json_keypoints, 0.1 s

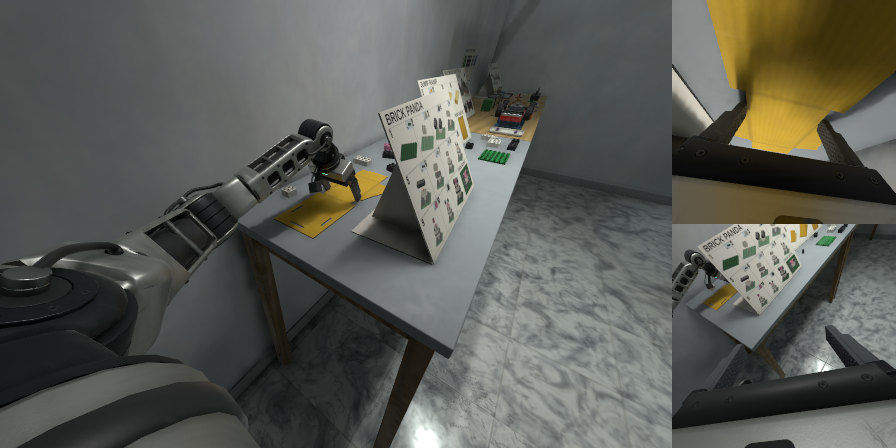R 348 -180 254, 64 55 -53, 67 -74 3, 110. L 614 425 15, 50 1 -87, -2 100 0, 99. Base. Head 38 36. Camera 109 53 345, 64 50 -58, 61 -79 0
{"right": {"points": [271.1, -246.6, 318.3, 304.5, -132.1, 251.9, 391.3, -228.8, 256.4]}, "left": {"points": [554.1, 423.5, 119.3, 612.7, 484.2, 15.4, 615.4, 365.5, 15.4]}, "base": [0.0, 0.0, 0.000], "head": [0.661, 0.620]}

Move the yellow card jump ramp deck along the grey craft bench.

{"right": {"points": [271.7, -246.2, 318.3, 305.2, -131.8, 251.8, 392.0, -228.5, 256.2]}, "left": {"points": [554.5, 423.9, 118.6, 612.7, 482.5, 14.3, 615.3, 367.5, 14.6]}}
